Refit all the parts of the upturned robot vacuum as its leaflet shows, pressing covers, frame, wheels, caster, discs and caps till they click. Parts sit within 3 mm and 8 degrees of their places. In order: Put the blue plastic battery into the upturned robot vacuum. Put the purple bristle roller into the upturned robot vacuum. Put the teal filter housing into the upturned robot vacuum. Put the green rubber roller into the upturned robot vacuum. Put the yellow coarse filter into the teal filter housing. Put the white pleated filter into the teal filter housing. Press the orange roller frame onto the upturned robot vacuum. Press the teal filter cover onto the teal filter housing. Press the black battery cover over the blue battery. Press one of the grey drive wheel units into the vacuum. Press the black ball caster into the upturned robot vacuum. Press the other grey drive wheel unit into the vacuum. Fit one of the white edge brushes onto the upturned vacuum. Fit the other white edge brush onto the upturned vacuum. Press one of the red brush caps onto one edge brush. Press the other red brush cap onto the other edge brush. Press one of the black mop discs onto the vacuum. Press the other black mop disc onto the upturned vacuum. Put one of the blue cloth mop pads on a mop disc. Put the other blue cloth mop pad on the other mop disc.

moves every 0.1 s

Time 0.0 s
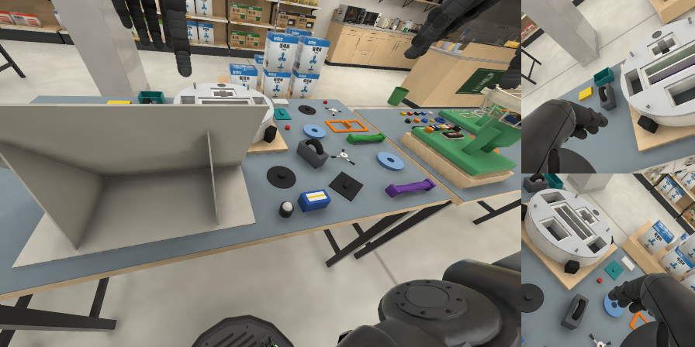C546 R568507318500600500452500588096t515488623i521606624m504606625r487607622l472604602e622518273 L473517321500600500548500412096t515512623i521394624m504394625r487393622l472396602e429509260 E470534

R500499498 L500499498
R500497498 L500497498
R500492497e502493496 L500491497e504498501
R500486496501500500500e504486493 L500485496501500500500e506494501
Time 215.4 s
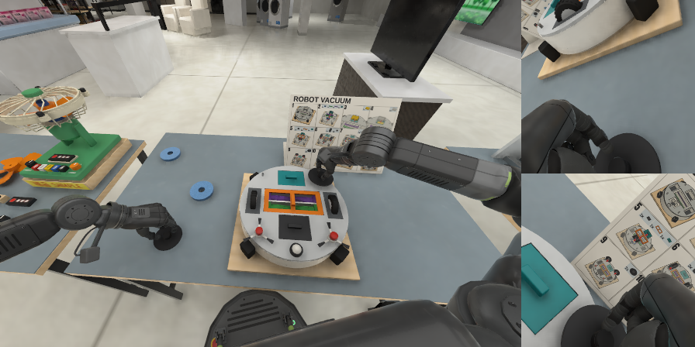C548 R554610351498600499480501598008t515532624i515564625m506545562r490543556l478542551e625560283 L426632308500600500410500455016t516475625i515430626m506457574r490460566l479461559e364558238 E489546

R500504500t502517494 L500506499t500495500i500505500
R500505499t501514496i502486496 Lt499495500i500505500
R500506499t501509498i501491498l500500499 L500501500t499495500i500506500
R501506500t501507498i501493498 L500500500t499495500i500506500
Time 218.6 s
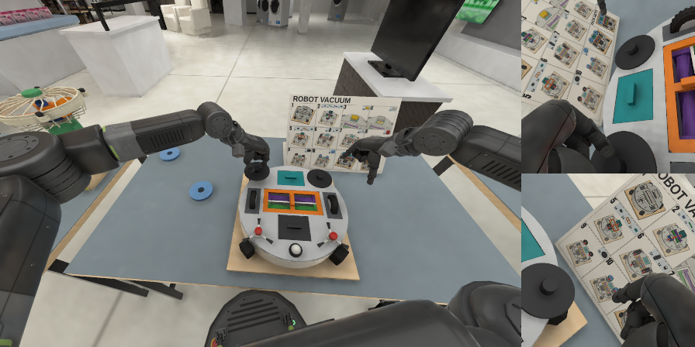C548 R576598346500600500464500593071t515488623i515606624m506543574r490540566l479539559e633549261 L499604352500600499410500456009t515469624i515436625m506456563r490457556l478458551e411549298 E489546

L516510510t501484495i502516495r500500499
L507506505t501486496i502514496m500499500
Lt501491498i502508498l500500499
Lt500492498i501508498
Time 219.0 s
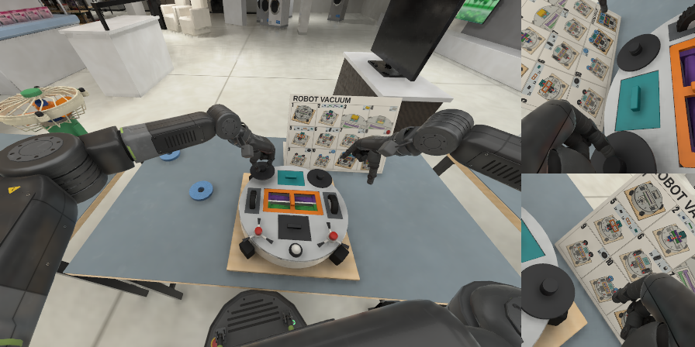C548 R576597346500600500464500593071t515488623i515606624m506543574r490540566l479539559e633549261 L503606355500600500410500455009t515470624i516436626m506455563r490457556l478458551e417551300 E489546

R499499499 Lt501492498
Lr500500501l501500501
hold
hold
R499499498
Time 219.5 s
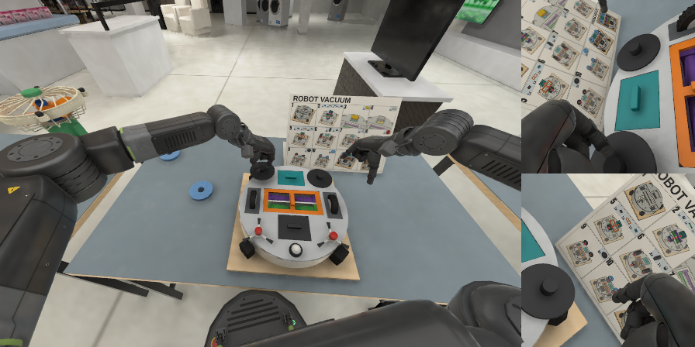C548 R576597346499600500464500593071t515488623i515606624m506543574r490540566l479539559e633549261 L502606355500600500410500455009t515470624i515436625m506455563r490457557l478458551e417551300 E489546

hold
hold
hold
L500502499499500500500
L500506498498499501500
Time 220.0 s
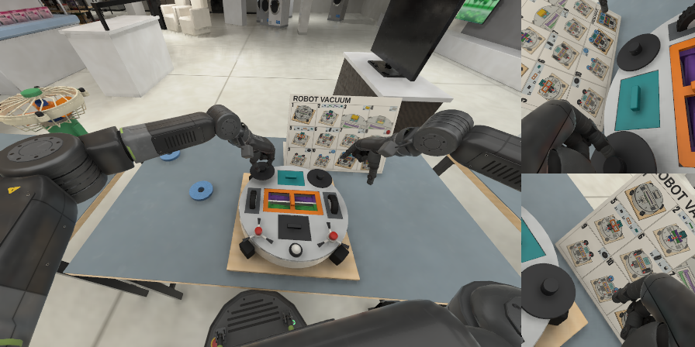C548 R576597346499600500464500593071t515488623i515606624m506543574r490540566l479539559e633549261 L503606355500600499411500455009t515470624i515436625m506455563r490457557l479458551e417552301 E489546

L500507498
L500505499
L499504499
L499504499
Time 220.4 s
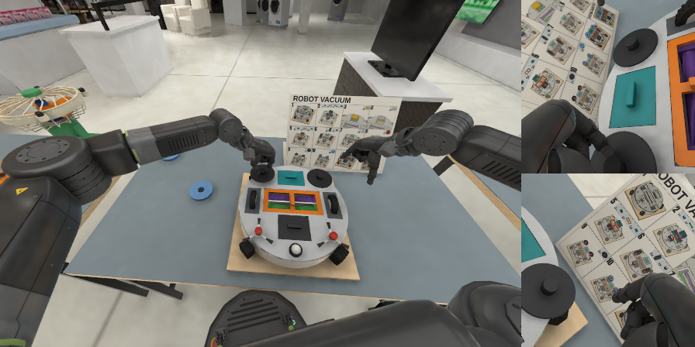C548 R576597346499600500464500593071t515488623i515606624m506543574r490540566l479539559e633549261 L503609354499600498411498455009t515470624i515436625m506455563r490457557l479458551e418553301 E489546

L499504499
L500504499
L499505498
L499506499
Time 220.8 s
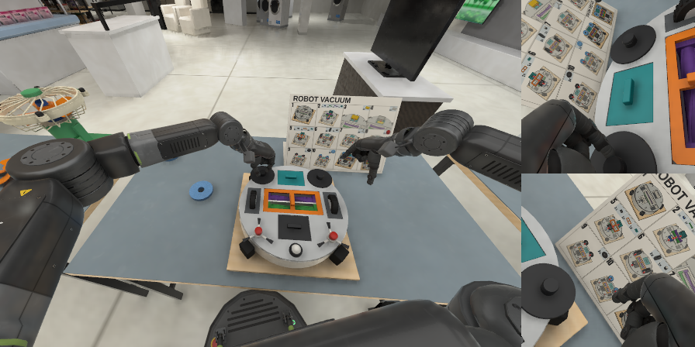C548 R576597346499600500464500593071t515488623i515606624m506543574r490540566l479539559e633549261 L503611354499600498411499455009t516470624i515436625m506455563r490457557l479458551e418554301 E489546

L499505499t500491498i502509498
L499503499t500489497i502511497
L499500499t500487496i502512496
L499498499t501485496i502513496r500499499
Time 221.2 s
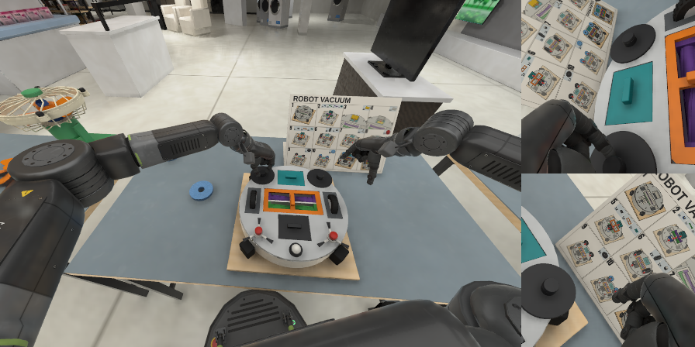C548 R576597346499600500464500593071t515488623i515606624m506543574r490540566l479539559e633549261 L503612355500600498411499455009t515470624i516437625m506455563r490457557l479458551e418555301 E489546

Lt501484495i502515495l500500499
L499498499t501482495i502516495
Lt500487497i501511497
Lt500492498i501507498
hold
Ll500500501
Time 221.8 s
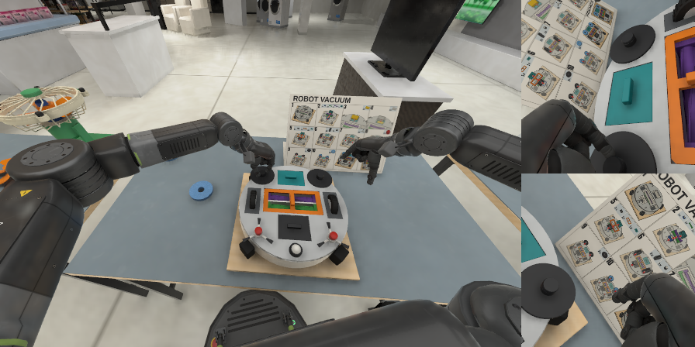C548 R576597346499600500464500593071t515488623i515606624m506543574r490540566l479539559e633549261 L503612354499600498411498455010t515470625i515436625m506455563r490457556l478458551e418555301 E489546

R492499498500498499500 Lt500496499i501504499
R479499497500496499500 L499500499t500499500i500501500l500500499
R464500496500493500500 Lt500501500i500499500l500500499
R453501494500490500500 Lt500501500i500498500
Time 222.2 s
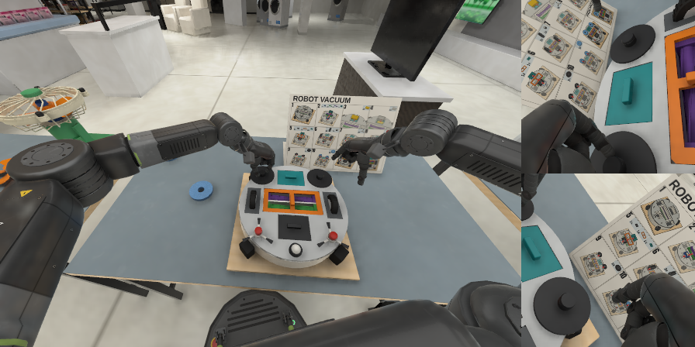C548 R566598345500600500457500590071t515488623i515606624m506543574r490540566l479539559e632551266 L503612354499600498411499455012t515471625i515435626m506455563r490456556l478458550e417555301 E489546

R445502493500488500500e488510535 L498494500i500499500
R439502492500488500500 L497485500t500501500i500499500
R437501492500487500500 L487482501500497500500t500507500i500493500m500500502r500501502l501501502
R437502491500487500500 L471489502500492500500t500512500i500488500m500502507r500502506l501501503e479490492
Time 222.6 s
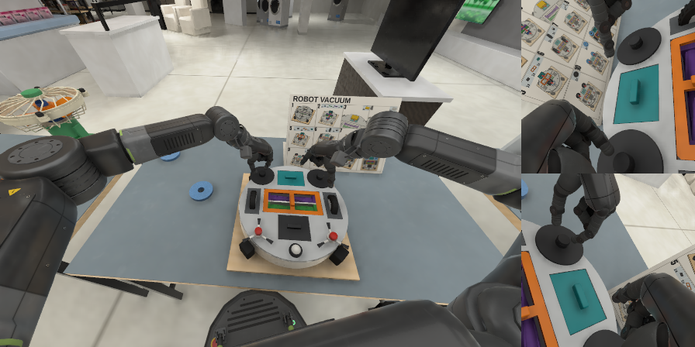C548 R541599342500600499441501581071t515488623i515606624m506543574r490540566l479539559e625556282 L499607355499600498412498452018t515475625i515430626m506455564r490457557l478459551e416553300 E489546

R437502491500487500500 L455497505500488499500t500516500i500484500m500502507r500501504l501502506e469492487
R436502491500487500500 L446502507500486499500t500517500i500484500m500501507r500503504l501502504
R436502492501487500500 L442505508500484500500t500518500i500483500m500500505r500502504l501502503
R437502492501487501500e458509539 L442506507500484500500t500518500i500483500r500501505l500501503
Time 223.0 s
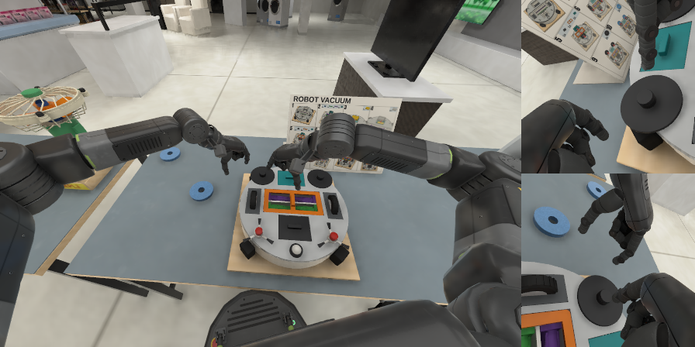C548 R514601339501600500427501568071t515488623i515606624m506543574r490540566l479539559e610562302 L477609358500600498425499434050t515497625i515408626m506457573r491460563l479461557e402551293 E489546

R438502491500487501500 L443506507501484500500t500517498i500484498l500500502
R438502491500487500500 L442505507501484500500t500512498i500490498m500500501e472498479
R437502491500487500500 L441505508500484501500l500500501e476498480
R437502492501486500500 L441505508500484501500l500500501e478499480
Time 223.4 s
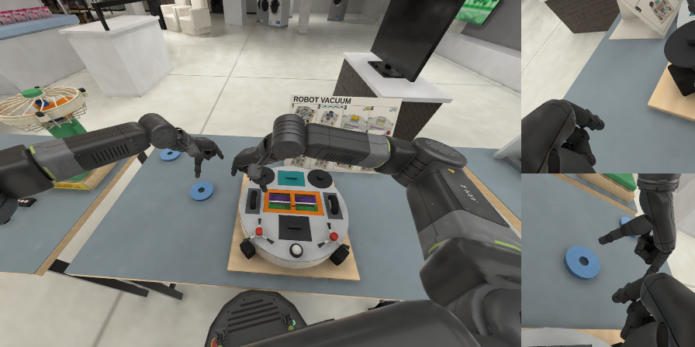C548 R488602336501600499415501552071t515488623i515606624m506543574r490540566l479539559e589565316 L453611362501600499442499418071t515512623i515395624m506457574r490460566l479461559e390551285 E489546

R440510492501487501500 L442506507500484500500e480502481
R445521492500488501500 L442505508500484500500e483502483
R451528493500490501500 L442505508500484501500e486502485
R458528495501491501500 L443504508501484501500e488502486
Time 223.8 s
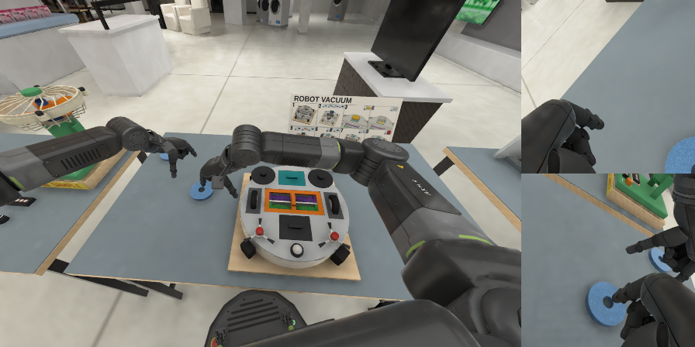C548 R465611333501600500407501537071t515488623i515606624m506543574r490540566l479539559e568569322 L428614366501600499463499407071t515512623i515394624m506457574r490460566l479461559e383551277 E489546

R467525495501493501500 L444505508501484501500e490503488
R477521496500495501500 L445505508501484500500e493502492
R487515498500497500500 L448505507500485500500e495505494
R496506500 L454503506500487501500e497504496
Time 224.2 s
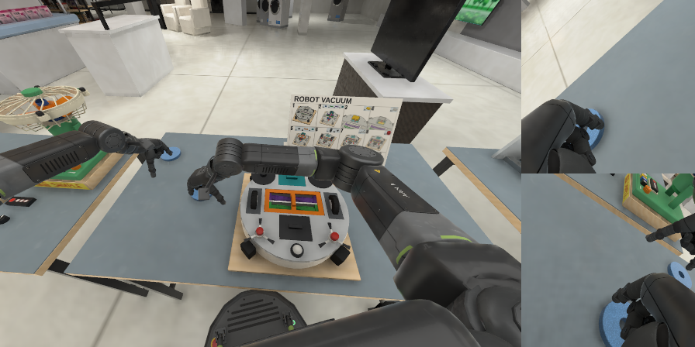C548 R456619332501600500405501531071t515488623i515606624m506543574r490540566l479539559e558574323 L405617370501600500484500401071t515512623i515394624m506457574r490460566l479461559e379552273 E489546

L464505504500490501500e499503499
L474505503501492501500e500503501
R502499499500500501500 L484504502501495501500
R501499499 L494502501
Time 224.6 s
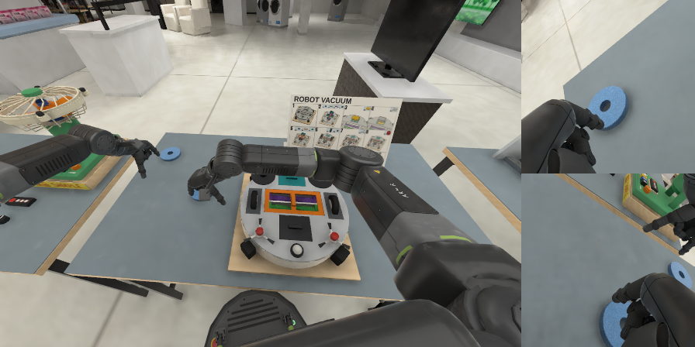C548 R457620332501600500405501531071t515488623i515606624m506543574r490540566l479539559e558575322 L395619371501600500494500400072t515512623i515394624m506457574r490460566l479461559e379554272 E489546

hold
L502499499
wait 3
R502498499 L502498499
R503498499 L503498499
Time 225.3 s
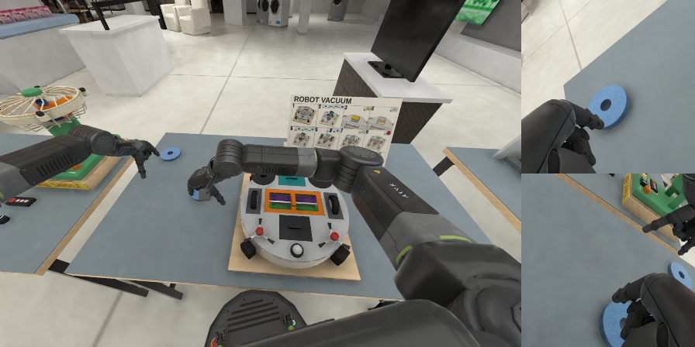C548 R456619332501600500405501531071t515488623i515606624m506543574r490540566l479539559e558575322 L395619371500600500494500400072t515512623i515394624m506457574r490460566l479461559e379554272 E489546

hold
hold
L501498499
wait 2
B502506494
